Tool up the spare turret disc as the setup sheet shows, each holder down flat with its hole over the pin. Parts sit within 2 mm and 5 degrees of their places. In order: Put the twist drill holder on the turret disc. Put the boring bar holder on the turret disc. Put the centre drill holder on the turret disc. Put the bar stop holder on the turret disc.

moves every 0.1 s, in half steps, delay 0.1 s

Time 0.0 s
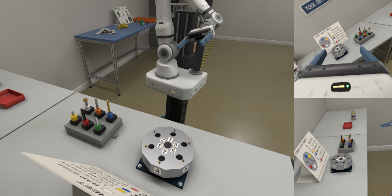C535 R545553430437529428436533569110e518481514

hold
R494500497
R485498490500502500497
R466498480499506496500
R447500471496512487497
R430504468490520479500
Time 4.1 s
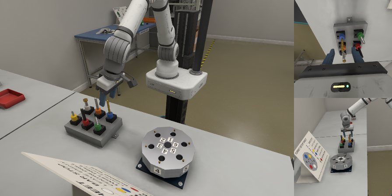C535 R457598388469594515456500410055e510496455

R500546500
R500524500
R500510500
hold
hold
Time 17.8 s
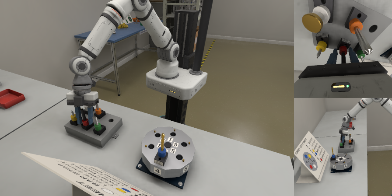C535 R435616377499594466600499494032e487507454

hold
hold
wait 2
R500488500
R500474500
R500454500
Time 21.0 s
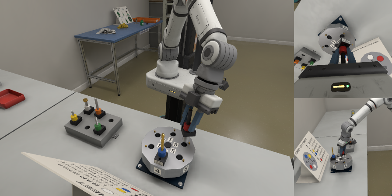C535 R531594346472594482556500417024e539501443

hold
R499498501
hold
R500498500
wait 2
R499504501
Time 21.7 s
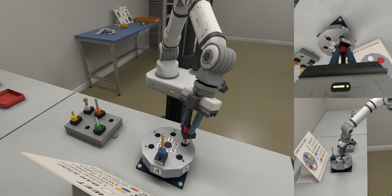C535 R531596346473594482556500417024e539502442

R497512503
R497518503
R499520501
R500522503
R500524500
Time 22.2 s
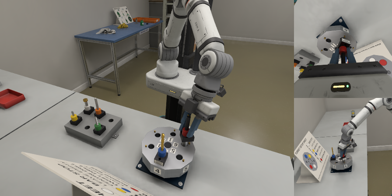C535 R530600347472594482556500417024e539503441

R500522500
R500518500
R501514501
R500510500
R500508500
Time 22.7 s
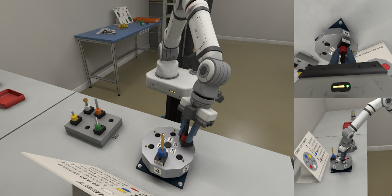C535 R530606347473594482556500417024e539505439

R500508500
hold
R500504500
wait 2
R500506500500500500512
hold
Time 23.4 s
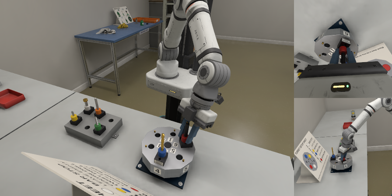C535 R530607347472594481556500417024e539505438

hold
hold
hold
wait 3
R500488500500500500510
R500474500
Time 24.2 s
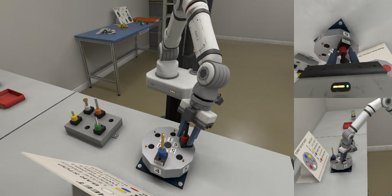C535 R530608347472594481556500417036e539505438

R500450500
R499430501
R491410506
R476402510500502500500
R450414518500504500500
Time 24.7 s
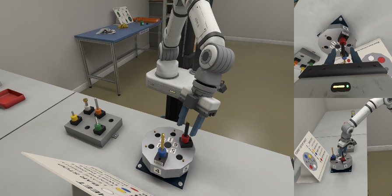C535 R530593347472594481556500417046e538501444

R425432526500506500500
R405456531500508500500
R396476534500510500500
R395492536501512501500
R393502537501514501500
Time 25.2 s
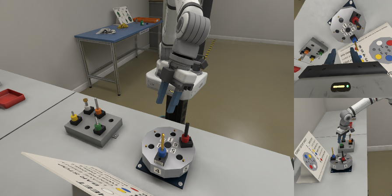C535 R509577354472594482551499414046e530494453

R393506537500514500500
R395512536500512500500
R395516536500512503500
R395520536500514503500
R395522536501514501500
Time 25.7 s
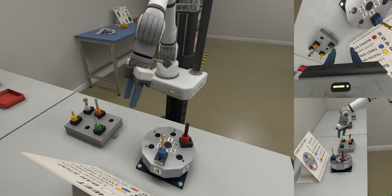C535 R484579363470594486541499409046e521492457

R396524534500512500500
R396526534500512500500
R398528536500514503500
R398530536500514503500
R399532534501512501500
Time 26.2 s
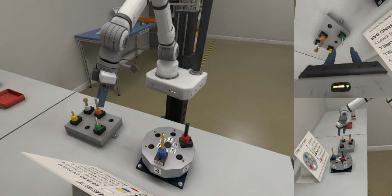C535 R456586372468594490530500405046e510495457

R401536533500510500500
R403544533500510500500
R408554531500508503500
R416562529500506503500
R445562518
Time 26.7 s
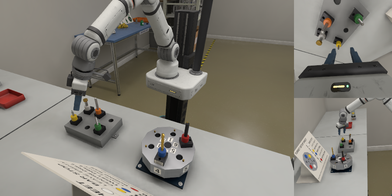C535 R430596381467594493520500402046e496501454

R473554507
R493536501
R499518501
R500506503
hold
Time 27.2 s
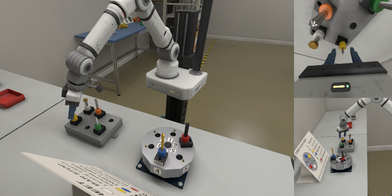C535 R419610385466594494518500402046e490507451

hold
hold
R500504500500500500496
R500512500500500500493
R500520500
R501524501499498499492
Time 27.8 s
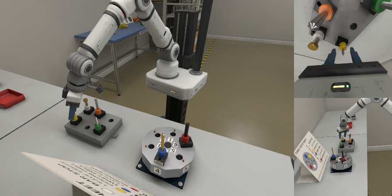C535 R420611385466594494518500402046e489507451

R501520501
R500514500
R500506500
hold
hold
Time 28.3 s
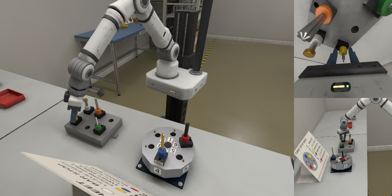C535 R420616385467594493519500402036e488509450

R500498500500500500464
hold
hold
hold
hold
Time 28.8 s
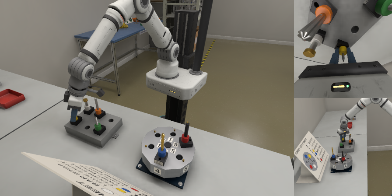C535 R420616385467594493519500402024e488509450

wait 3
R500490500
R500478500
R500458500
R501442501
R501420501
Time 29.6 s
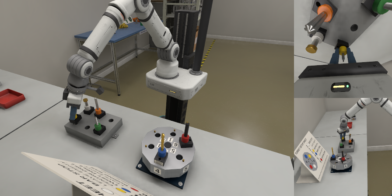C535 R420613385467594493519500402024e489507451

R503408500
R511408497500498500500
R526418489500492500500
R553434474500478500500
R577450461501462501500
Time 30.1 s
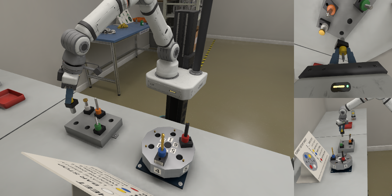C535 R422590384467594492522499402024e495500457

R584468457501448501500
R581482457500440500500
R578490460499438499500
R577494461499436499500
R578496463500436500500
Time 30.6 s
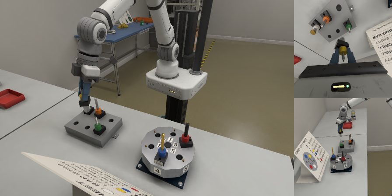C535 R442582373474594478563500422024e505495460

R577498461500436500500
R578500463500436500500
R577500464500436500500
R577502464499436499500
R577502464499436499500
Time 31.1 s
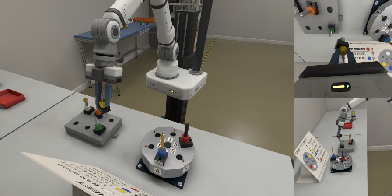C535 R461582364488594468594500465024e509494459

R578506466500436500500
R578506466500436500500
R582510464500436500500
R587512463499440499500
R591522461499450499500
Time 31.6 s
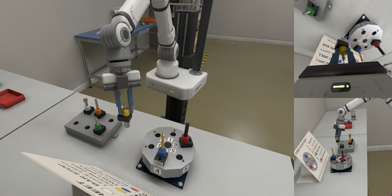C535 R484584353511594468596499530024e511497453

R587532463500462500500
R561544474500478500500
R530544485
R509530497499498499500
R501514501
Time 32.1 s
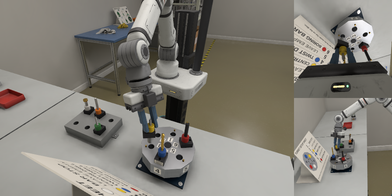C535 R502594345520594472583499556024e515502444

hold
R499500501
hold
hold
hold
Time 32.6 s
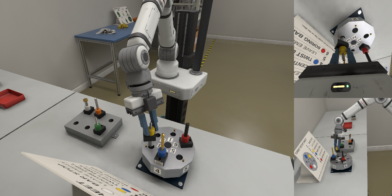C535 R502596345520594472583499556024e515503443

hold
R500504500
R501512499500502500500
R503518500
R503520500
R501522501
R500524500
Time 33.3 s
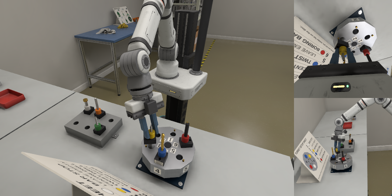C535 R503600345520594472583499556024e514504442

R500520500
R500514500
R500512500
R500512500
R500510500
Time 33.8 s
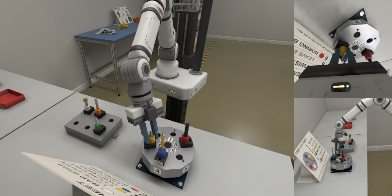C535 R503605345520594472583499556024e514506440

R500508500
R500504500
hold
hold
R500506500500500500512
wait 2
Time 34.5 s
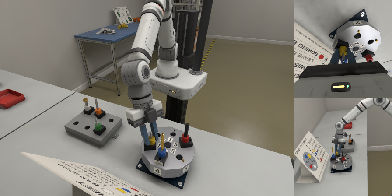C535 R503607345520594472583499556024e514506439

hold
R500500500
hold
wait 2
R500488500500500500510
R499474501
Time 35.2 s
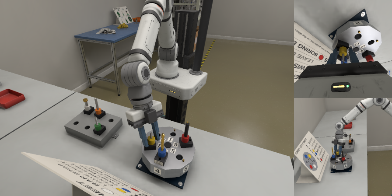C535 R503608345520594472583499556036e514506439

R489454511
R474440522500504500500
R450440540500510500500
R427450557501514501500
R416462565501520501500
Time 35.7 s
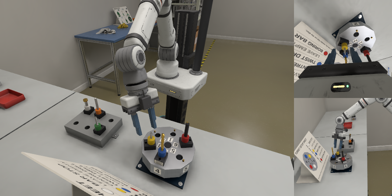C535 R497596349519594471585499553046e513501446

R413470568503526500500
R411474570503530500500
R409474570501532501500
R409474570501534501500
R410474568501534501500
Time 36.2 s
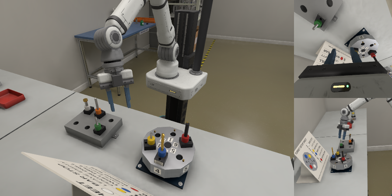C535 R474587367511594468595499531046e508493460

R410474568503534500500
R411474570503532500500
R411474570501532501500
R411476570501534501500
R414488567503532500500
